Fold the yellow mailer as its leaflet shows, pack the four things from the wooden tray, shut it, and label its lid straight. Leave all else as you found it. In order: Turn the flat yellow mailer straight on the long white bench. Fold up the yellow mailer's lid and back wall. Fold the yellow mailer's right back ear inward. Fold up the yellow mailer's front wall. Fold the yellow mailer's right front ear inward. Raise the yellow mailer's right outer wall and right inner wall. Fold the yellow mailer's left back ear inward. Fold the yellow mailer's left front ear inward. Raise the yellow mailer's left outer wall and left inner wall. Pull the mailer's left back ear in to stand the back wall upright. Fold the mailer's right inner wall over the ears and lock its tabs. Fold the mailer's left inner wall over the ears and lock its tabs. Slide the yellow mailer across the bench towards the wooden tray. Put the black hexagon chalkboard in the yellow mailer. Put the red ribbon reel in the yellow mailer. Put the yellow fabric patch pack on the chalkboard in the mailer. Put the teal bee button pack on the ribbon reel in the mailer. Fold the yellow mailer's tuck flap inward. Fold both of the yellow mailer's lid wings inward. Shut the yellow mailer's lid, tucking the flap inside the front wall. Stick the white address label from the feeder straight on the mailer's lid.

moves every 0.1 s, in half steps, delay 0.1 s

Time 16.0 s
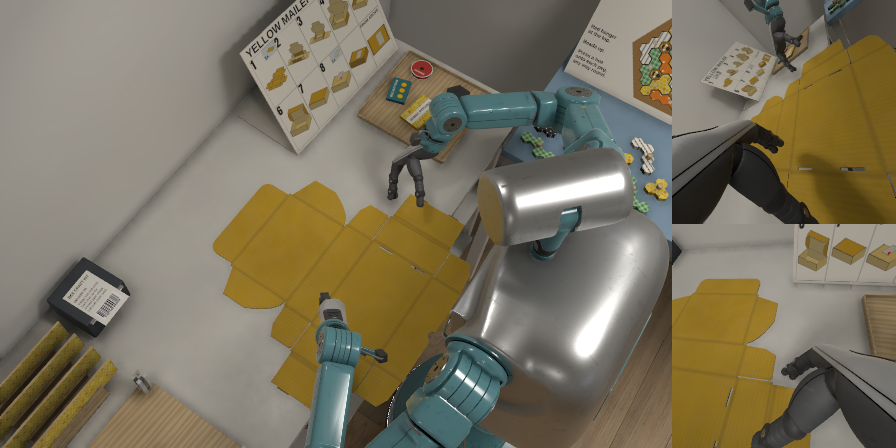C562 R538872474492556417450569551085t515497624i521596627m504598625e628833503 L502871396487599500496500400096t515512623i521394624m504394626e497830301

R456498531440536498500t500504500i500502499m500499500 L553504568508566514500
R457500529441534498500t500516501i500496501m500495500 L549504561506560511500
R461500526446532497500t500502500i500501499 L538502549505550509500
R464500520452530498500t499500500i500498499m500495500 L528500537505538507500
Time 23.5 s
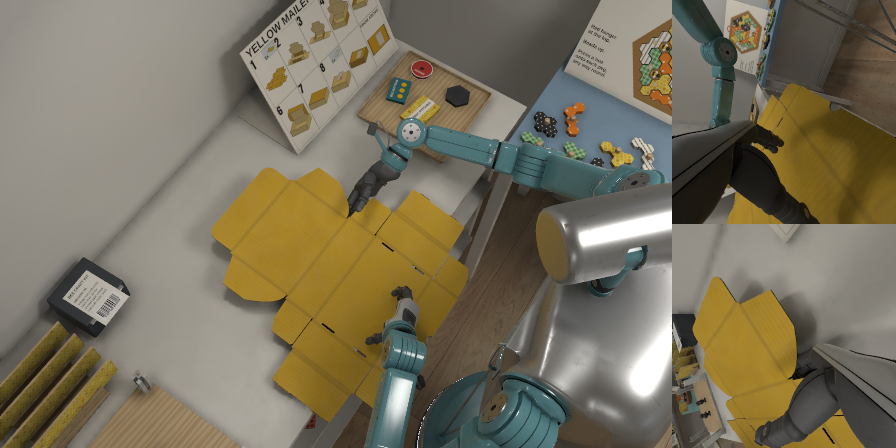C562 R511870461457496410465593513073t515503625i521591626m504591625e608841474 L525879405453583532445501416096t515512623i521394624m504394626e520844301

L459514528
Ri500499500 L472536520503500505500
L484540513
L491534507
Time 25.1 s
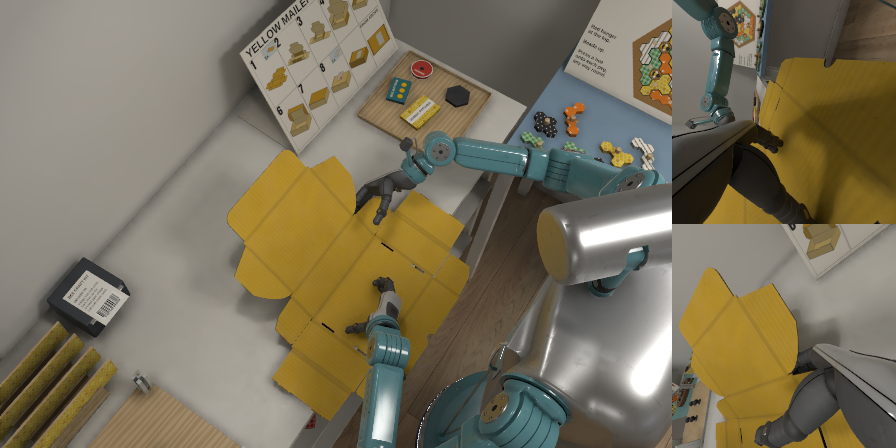C562 R520866454456517412432558545073t515503625i522591625m504591625e630848475 L518885411449578536445503417096t515513622i521394624m504394626e520845303

R558496455556484552500i499493501
R562504456549484547500
R564512456534488536500 Lt503496501i504503501
R557518461520492526500i500497500
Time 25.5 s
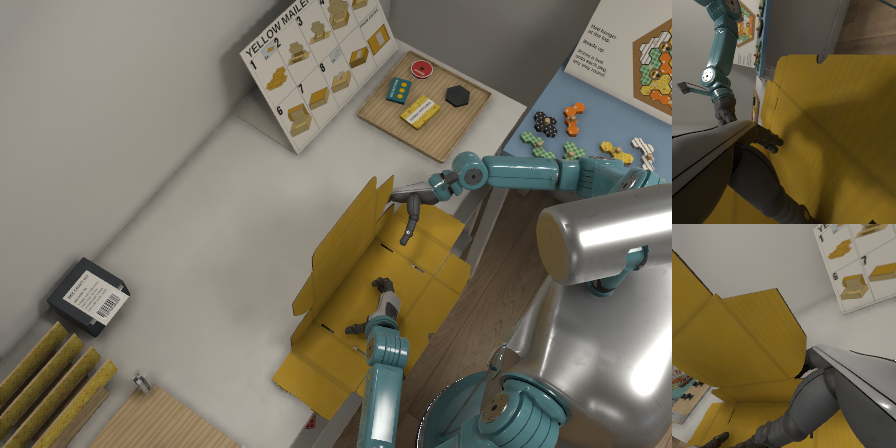C562 R531866446456532416416519551072t515503625i521588626m504592625e643850473 L518885411449578536445502417096t515512623i522392623m504394626e520845303

R546522467513496518500 Li503505502
R530518479508498512500i500500499m500496500 L498512498
R514510490503498507500i500503500 Li502506502
Ri500505500m500495500
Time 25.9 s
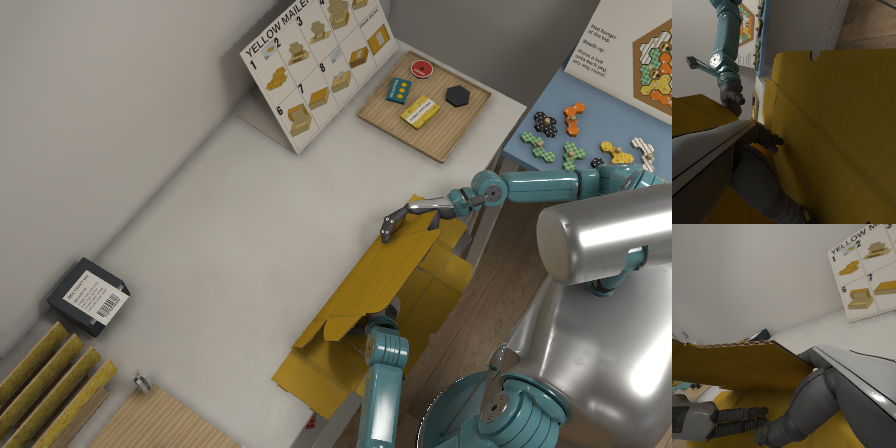C562 R539869440454534418414503550072t515503625i521587625m504593625e654851469 L518885411449578536445502417096t516512623i523392623m504394626e520845303

Rm500494500 Li502507502
R491498507497500493500 Li501507502
R472490520491502484500
R452484532480504476500m500495499 Lt502496501i501507503
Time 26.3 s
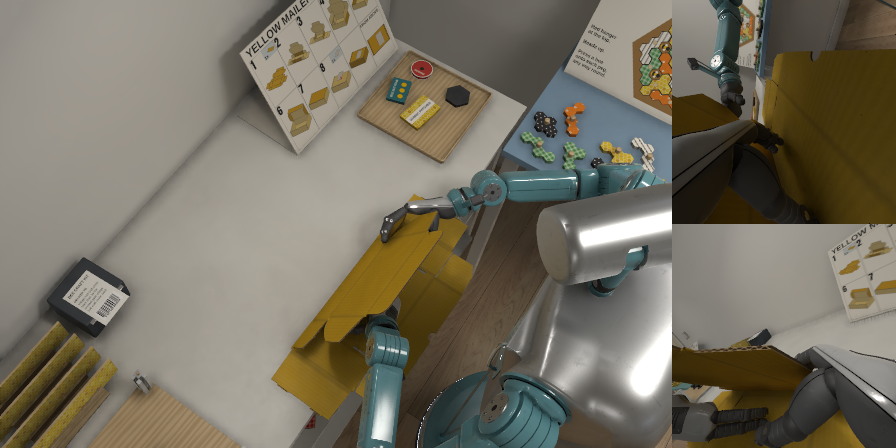C562 R537868442455533417414508550072t515503625i521590626m504589625e652851470 L518885411449578536444503417096t516512623i522392623m504394626e520845303

R440484541471506469500m500497499 Li501508503
R438490542462510461500
R440498543455514456500m501500500 Lt502496500
R458508546467512458500m500501500 Li501508502
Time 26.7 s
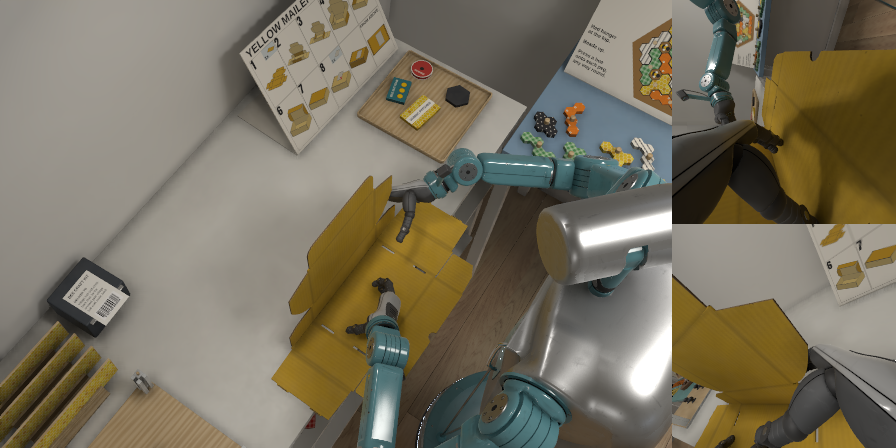C562 R524866450457522412424544548071t515503625i521590626m504587625e636850474 L518886411449578536445502417096t515511623i522393624m504394626e520845304

R485520554494502466500
R510530561518494477500m499502501 Lt504497501
R528534562535488484500 Lt503498501i501509503
R534532552539486488500m500502501
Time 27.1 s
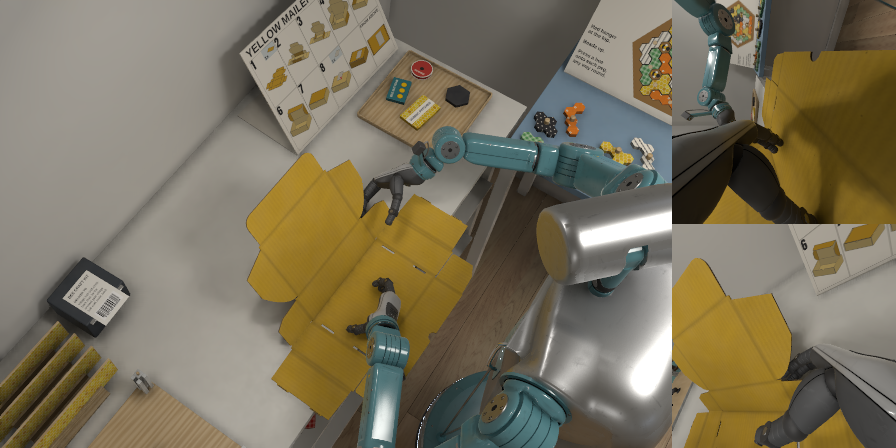C562 R525871462464536414432554550072t515503625i521590626m504589625e631844479 L518885411449578536444502417096t515509623i521394624m504394626e520845304

R529526542532488491500m500501500 Lt503498501
R518516525521492495500 Lt504498501
R508508512 Li502509502
R502504502502498498500
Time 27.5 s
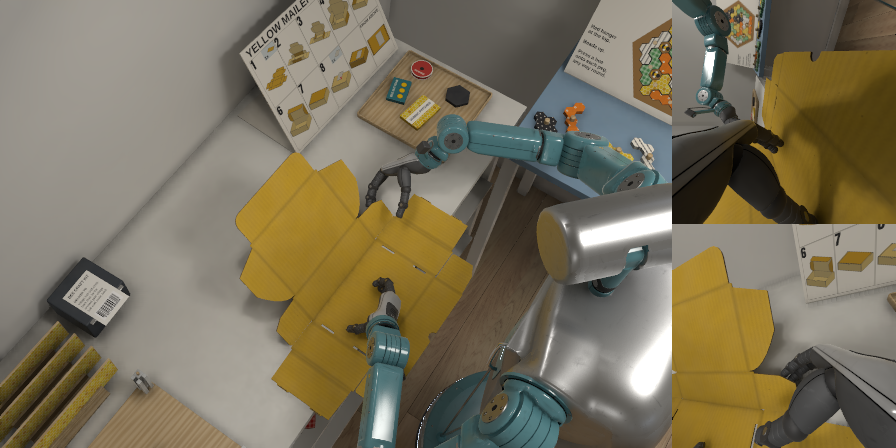C562 R530876468471551419431548554073t515503625i521590626m504590626e633842482 L518885411449578536444502417096t515509623i521394624m504394626e520845304

Li502510502
R498500500 Li502511503
Lt504498500i501513504
Li501515504
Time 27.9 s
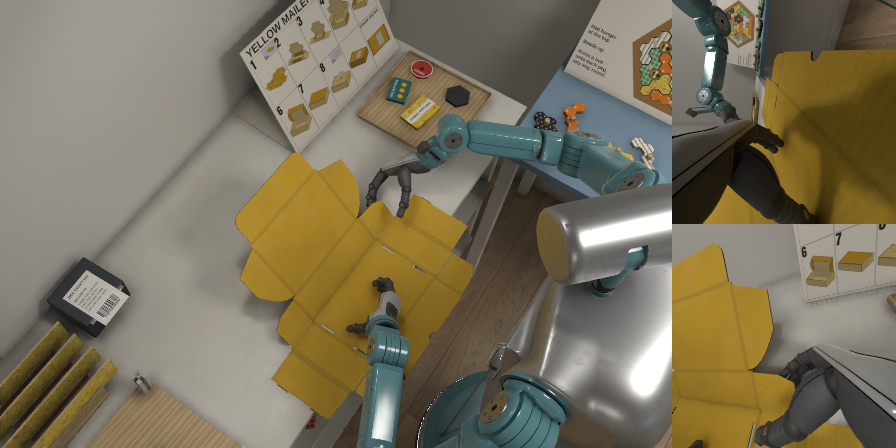C562 R530876468472551419431548554073t515503625i521590626m504590626e633841482 L518885411449578536444502417096t515509623i521396624m504394626e520845304

Li501514503
R498502500
Li503510502
Li503510502
R498500502
Li503511502
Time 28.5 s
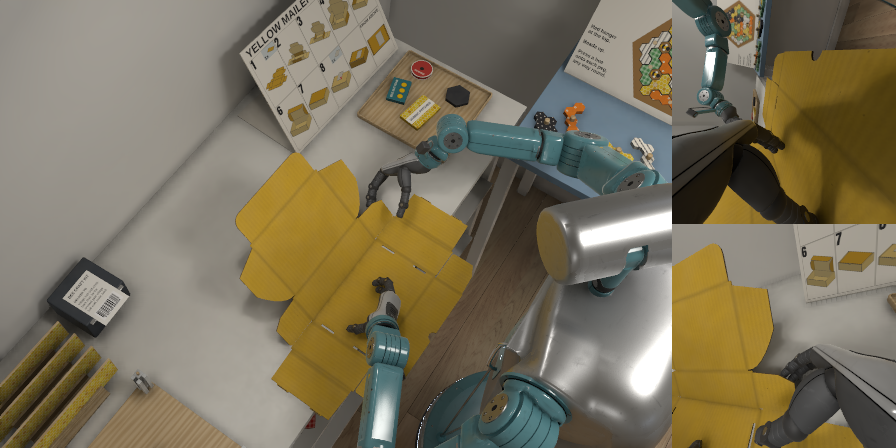C562 R530876468472551419431548554073t515503625i521590626m504590626e633841482 L518885411449578536445503417096t516509623i520400626m504394626e520845304

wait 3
L497514495494498501500t502498500i503510502
hold
hold
Li504510502
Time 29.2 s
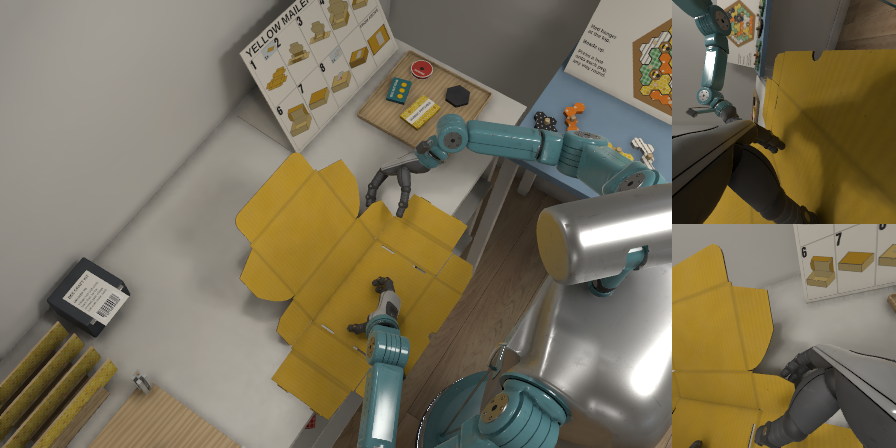C562 R530876468472551419431548554073t515503625i521590626m504590626e633841482 L518885411449578536445503417096t517508623i521400626m504394626e520845304

hold
hold
hold
L497516493t501499500
hold
hold
hold
Lt501499500
hold
Lt500499500
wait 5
Lt501500501
hold
hold
hold
